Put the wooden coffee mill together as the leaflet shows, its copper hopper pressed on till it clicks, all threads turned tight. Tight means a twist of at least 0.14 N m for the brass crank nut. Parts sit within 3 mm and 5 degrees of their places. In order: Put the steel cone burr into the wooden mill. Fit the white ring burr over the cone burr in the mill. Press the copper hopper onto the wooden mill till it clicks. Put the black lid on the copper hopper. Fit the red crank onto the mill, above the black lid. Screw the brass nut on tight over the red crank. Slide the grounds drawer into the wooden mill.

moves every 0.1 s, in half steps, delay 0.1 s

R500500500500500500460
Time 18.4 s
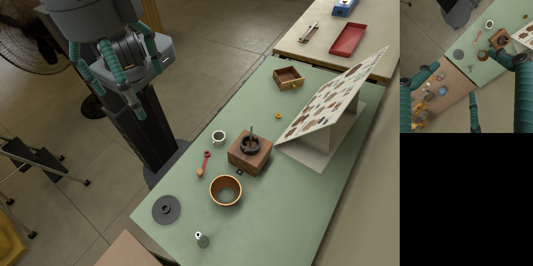C552 R457567331499600500561501580128e435507384

R503512494500500500460
R506530483500500500460
R511552469500500500460
R515570459500500500460
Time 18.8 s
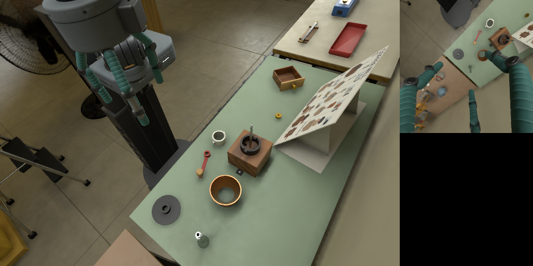C552 R458574327499600500561501580108e437507382

R517580452500500500460
R517584449499500499460
R519586449499500499468
R519586449
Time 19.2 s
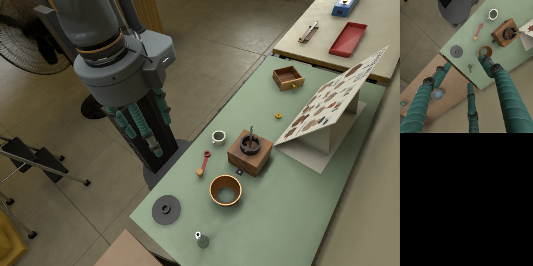C552 R462592317499600501560500580071e441510371

R519588449
R519586449
R518586448
R519586446
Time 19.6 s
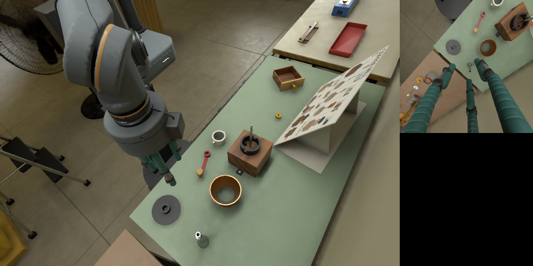C552 R466611306499600501560500580058e447516357

R519586446
R519586446
R518586448
R518586448
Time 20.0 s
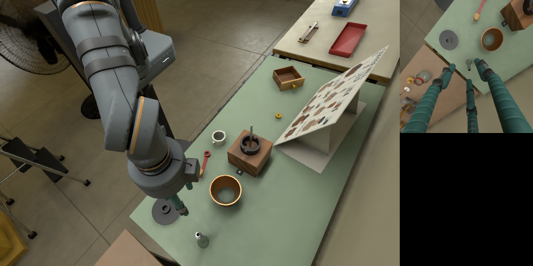C552 R470630295499600501560500580058e452528343

R519584449
R518582450
R517570457
R513552467
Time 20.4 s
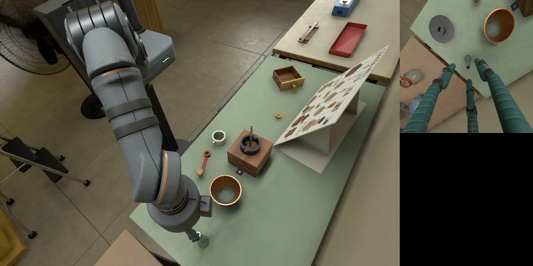C552 R473647285499600501560500580058e456543332

R508528480
R503510491
hold
hold
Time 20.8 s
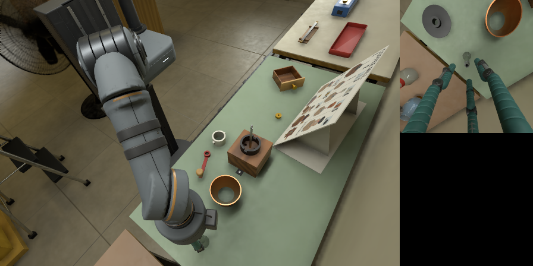C552 R474651283499600500560500580058e457546330

R500504500499500499480
R500522500
R500542500
R500558500
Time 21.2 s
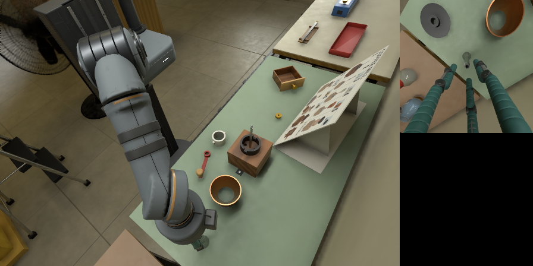C552 R474655283500600500560500580043e457549329

R503566500
R503570500
R501566501
R501550501
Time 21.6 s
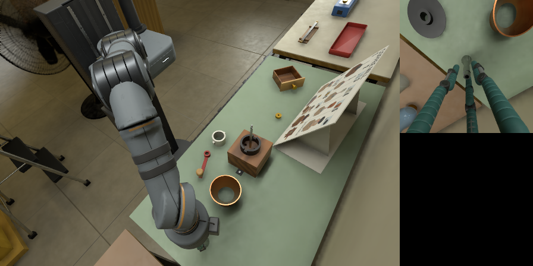C552 R475670283500600500560500580038e458558326

R501532501
R500516500
hold
hold
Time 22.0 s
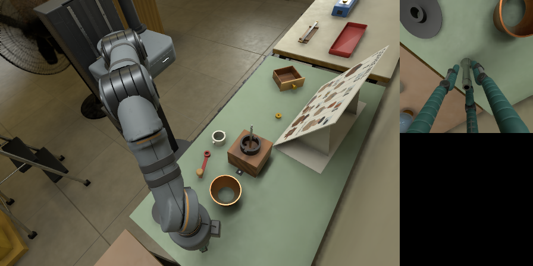C552 R475675283500600500560500580038e459561325

R500500500500500500462
hold
hold
hold
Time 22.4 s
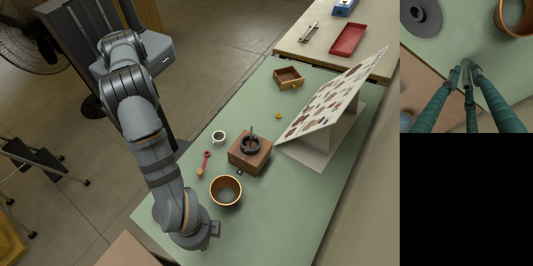C552 R475675283500600500560500580021e459561325

hold
hold
hold
hold
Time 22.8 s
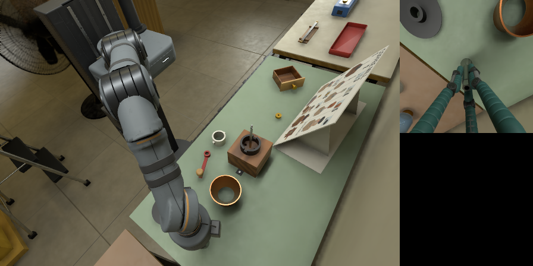C552 R475675283500600500560500580016e459561325

hold
hold
R500484500
R501468504
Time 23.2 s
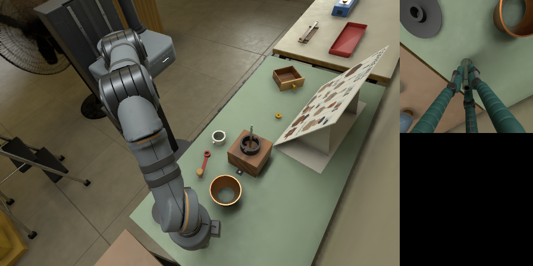C552 R475674283500600500560500580016e459561325

R510448518500502500500
R520432534
R531424551
R536426561500502500500
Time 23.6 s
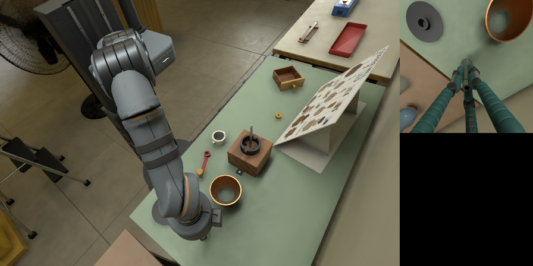C552 R479660290501600499561500579016e461548332

R540428568
R541430569503502500500
R543432570503502500500
R544434572501504501500
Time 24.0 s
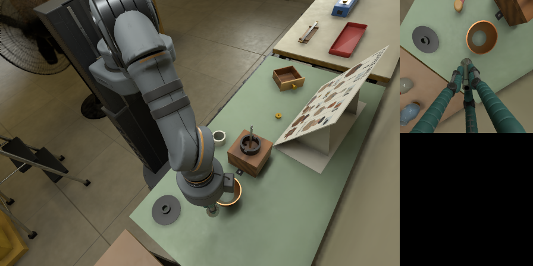C552 R488645304501600499562500578016e465533345

R544436572
R544438575501502501500
R546442576503502500500
R547444578503502500500
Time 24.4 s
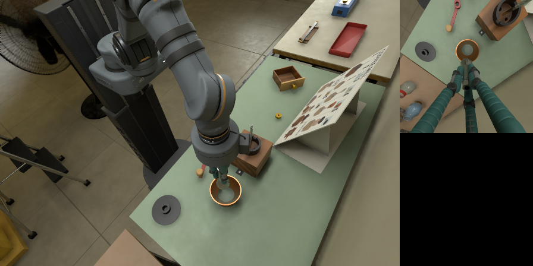C552 R497632320501600499564500577016e469523359

R547448578501502501500
R549450579500504500500
R551456582
R553462583
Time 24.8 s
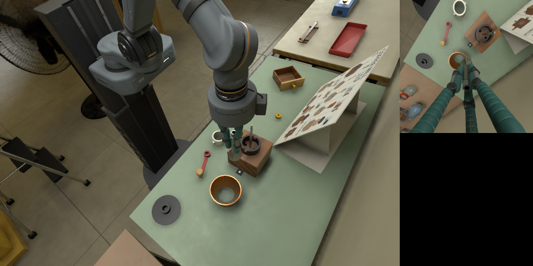C552 R508621337501600499566500575016e471517374

R550472583501502501500
R549482579
R540494565
R527502544
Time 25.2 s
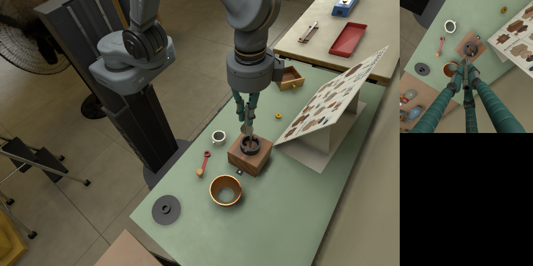C552 R518617353500600499566501575016e476516384

R513504521
hold
hold
hold
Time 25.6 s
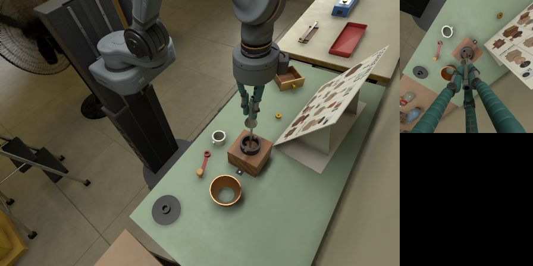C552 R520618356500600499566500575016e477516386

hold
R503500500499498499500
R504504501499496499500
R503506503
R501508501
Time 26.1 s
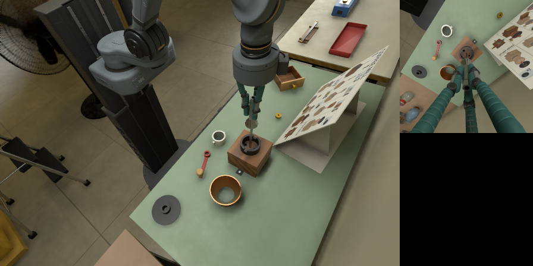C552 R521619356501600499565500576016e477516386

R500510500
R500510500
R500510500
R500510500
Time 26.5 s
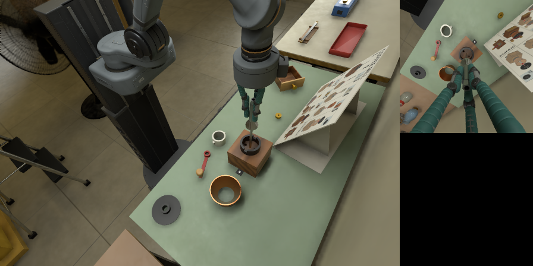C552 R521621356501600499565500576016e478516385

R499508499
R499508499
R500510500
R500510500
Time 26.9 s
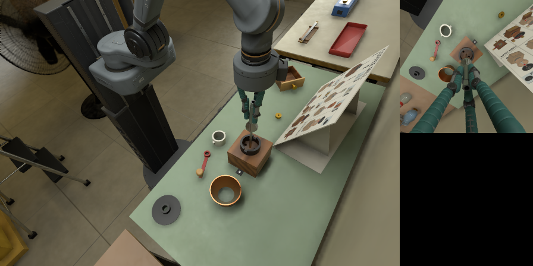C552 R521624356501600499565500576016e479517384

R500510500
R500510500
R500498500
hold
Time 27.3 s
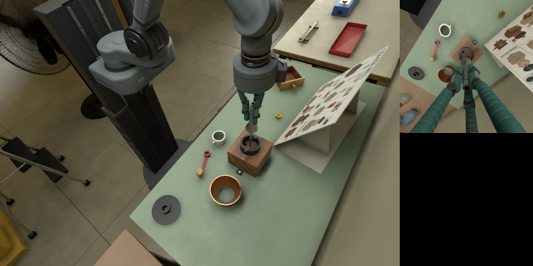C552 R521624356501600499565500576016e479517384

hold
hold
hold
hold
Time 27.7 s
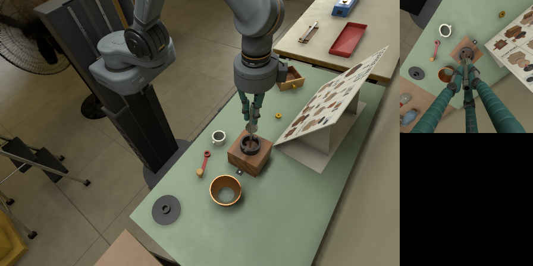C552 R521624356501600499565500576016e479517384

R500500500500498500500
R501502504499494499500
R503502506497492500500
R500504506499494501500
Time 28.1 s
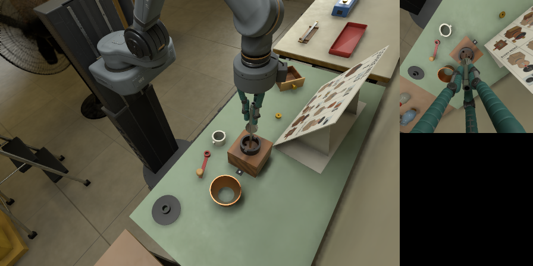C552 R521624356502600498563501578016e479517385

hold
R497502500
R497496497
R499496496
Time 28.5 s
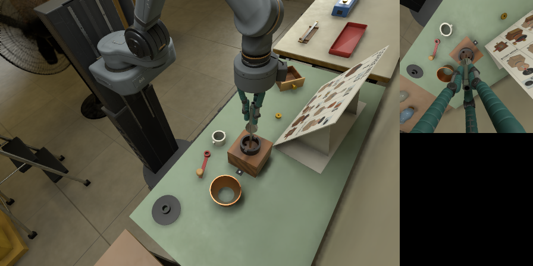C552 R521625357501600498561501579016e479517385

R499498496
R501500496
hold
R503498497
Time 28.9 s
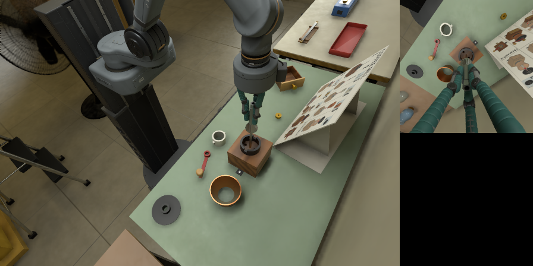C552 R521625357501600499562501579016e480517384

hold
R503498500
hold
R500498500
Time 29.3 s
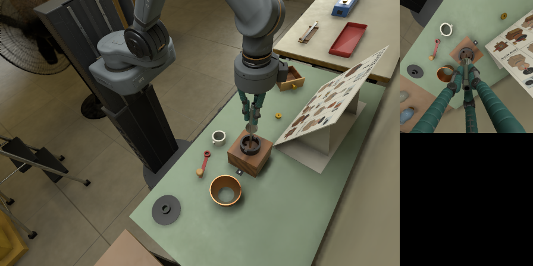C552 R521625357500600498562501579016e480518385

hold
R500502500
R500506500
hold
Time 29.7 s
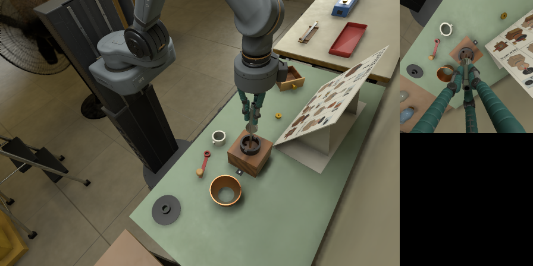C552 R521625357501600498561501579016e480518385

hold
hold
R500520500
R500544500
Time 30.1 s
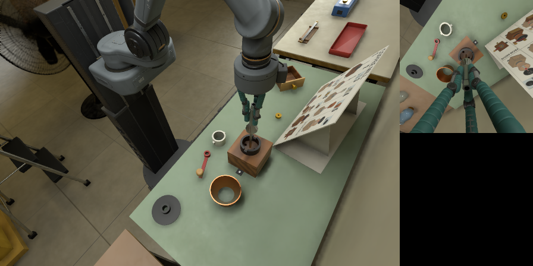C552 R521626357501600498561501579016e481518384

R500562500
R500566500
R499566499
R499562499
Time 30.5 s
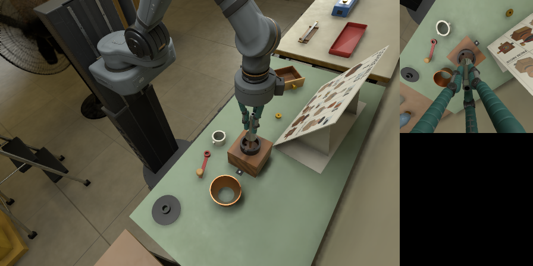C552 R521640357501600498561501579016e487524380

R500554500
R500544500
R499530499
R499516499
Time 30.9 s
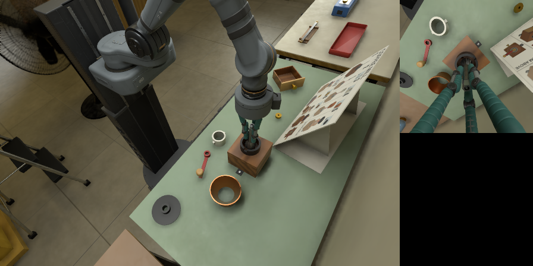C552 R521651357501600498561501579016e492529377

R500506500
hold
hold
hold
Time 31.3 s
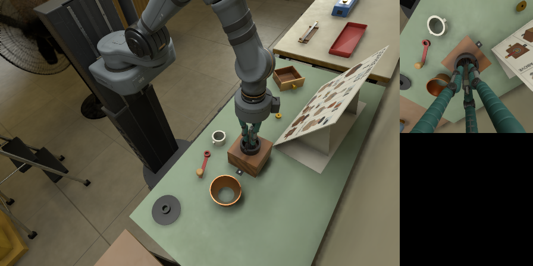C552 R521653357501600498561501579016e493530377

R499500499500500500518
hold
hold
hold
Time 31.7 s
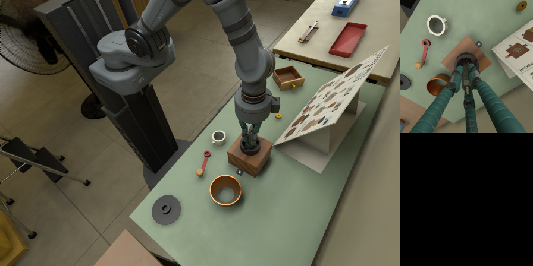C552 R521653357501600498561501579024e493530377

hold
R501500501
R501488501
R500466500
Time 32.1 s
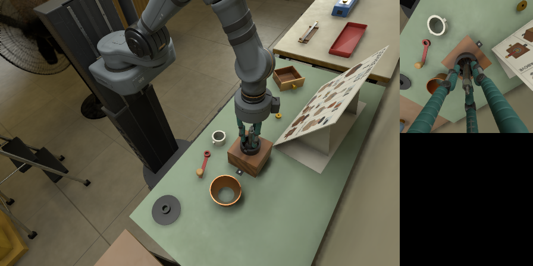C552 R521653357501600498561501579034e492529377

R499438501
R499414501
R490408507500498500500
R477416517500496500500
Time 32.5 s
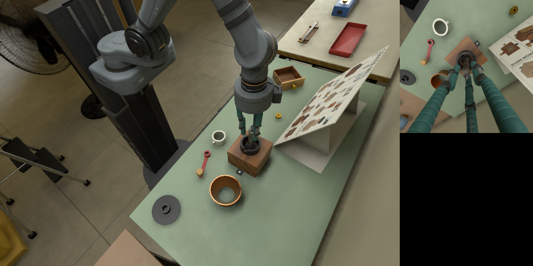C552 R521638357501600498561501579034e484520382

R458446534501492501540
R435486551501488501540
R424522560501484501540
R427542560501482501540
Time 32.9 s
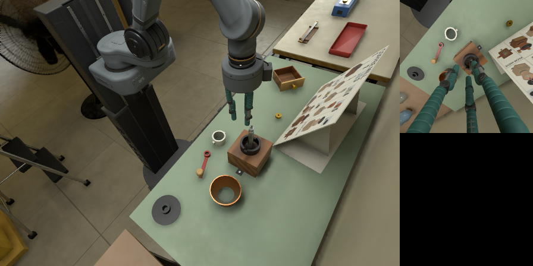C552 R510630365502600498555501583045e473513390

R439548550501482501540
R458546534503486503538
R470542521503490503500
R476542519501490501500
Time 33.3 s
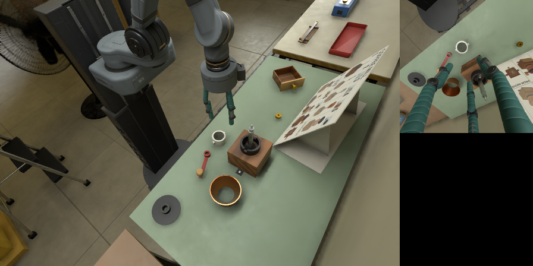C552 R499640375501600499545500589080e475514390

R480544517500490500500e537520503
R483546514500490500500e541528504
R485550516500490503500e540534497
R485550513500490503500e535538490
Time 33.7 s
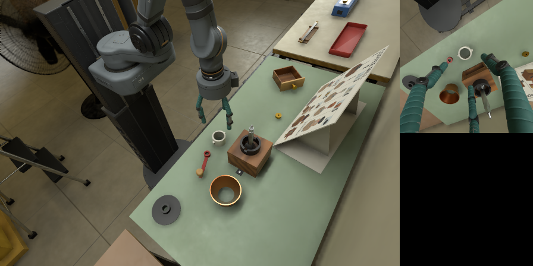C552 R494649378501600500538500592096e483519388

R489550506500492500500
R494552503500492500500
R499554501500492500500
R500554500500492500500
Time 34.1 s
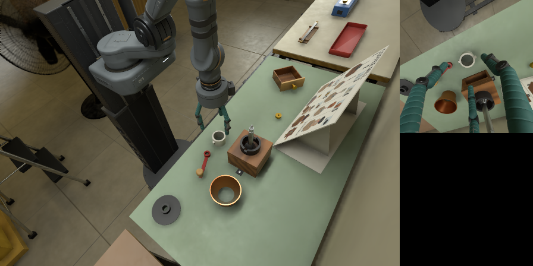C552 R493661380500600500532500595096e490529382

R500550500500494500500
R501542499500494500500
R501526499
Re435514580
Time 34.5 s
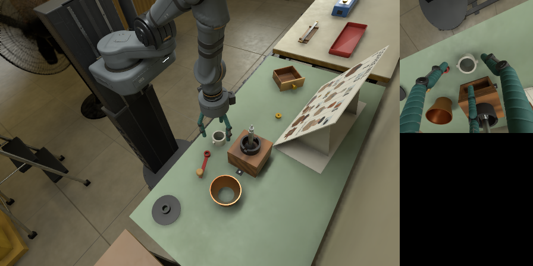C552 R493671380500600500527500596096e495538377

hold
hold
hold
hold
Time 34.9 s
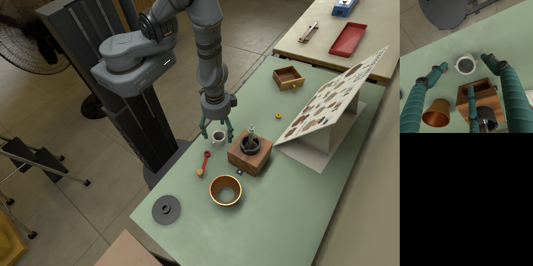C552 R493671380500600500527500596096e487539388

hold
hold
hold
R497498503
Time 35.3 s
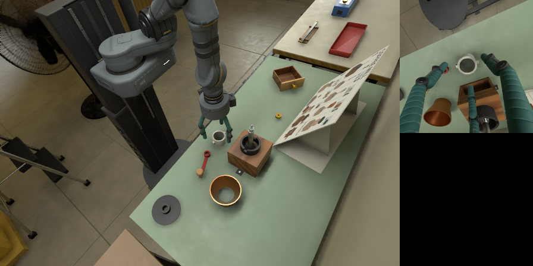C552 R493671380500600500527500596096e487539388

R499500501
hold
hold
hold
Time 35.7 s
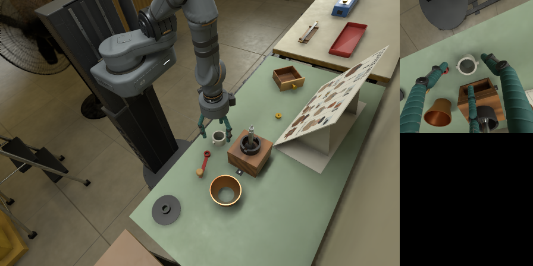C552 R493671380500600500528500596096e487539388

hold
R501516501500500500480e517512480
R503530503e524524470
R501532501
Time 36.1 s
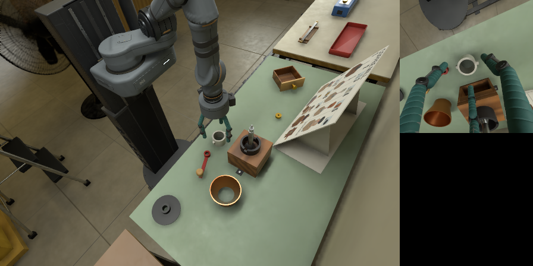C552 R493673380500600500527500596093e490541385

R501524501
R500512503
hold
hold
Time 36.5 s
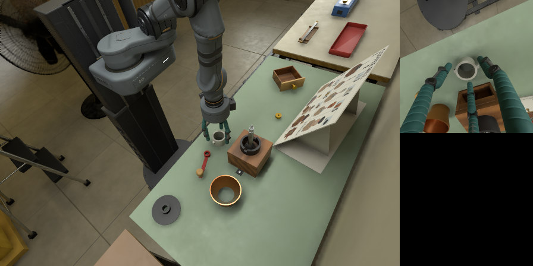C552 R493678381500600500527500596076e491545384

R500500500500500500472
hold
hold
hold
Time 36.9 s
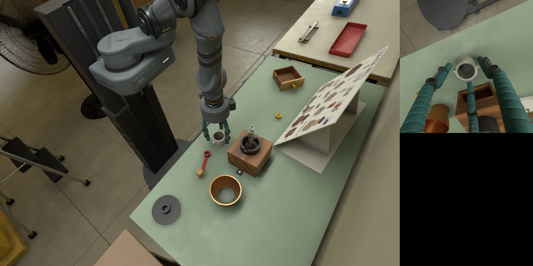C552 R493678381500600500528500596069e491545384

hold
hold
hold
hold
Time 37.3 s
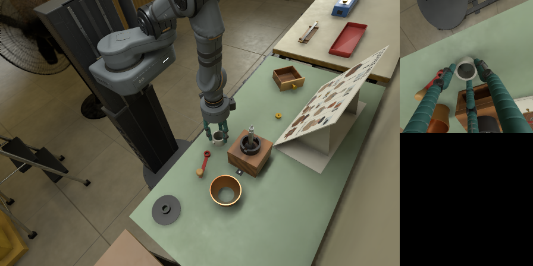C552 R493678381500600500528500596055e491545384

R500500500500500500492
hold
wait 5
R501500496
hold
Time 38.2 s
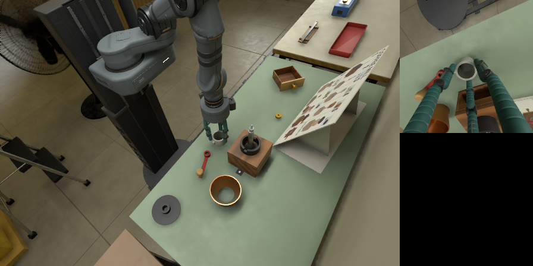C552 R493678381500600500527500596054e491545384

hold
hold
R500484500
R500464500
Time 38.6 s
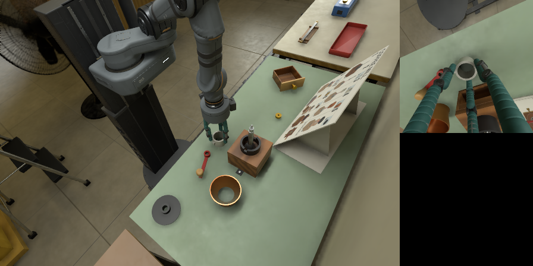C552 R493677380500600500528500596054e491543384

R503440500500498500500
R504424499501496501500
R506432497
R504452496500498500500
